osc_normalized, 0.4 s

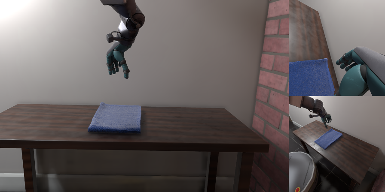R 478 297 188, 21 2 -98, 0 100 2, 80, tips 15 0 122, 21 95 121, 4 95 123, -12 96 120, -28 95 102. Camera -34 -447 310, 64 74 -23, 76 -65 3

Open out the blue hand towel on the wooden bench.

[0.002, -0.002, -0.197, 0.000, 0.000, 0.000, -0.73, 0.000, 0.000, 0.000, 0.000, 0.000, 0.000, 0.000, 0.000, 0.000, 0.000, 0.000, 0.000, 0.000, 0.000, 0.000]
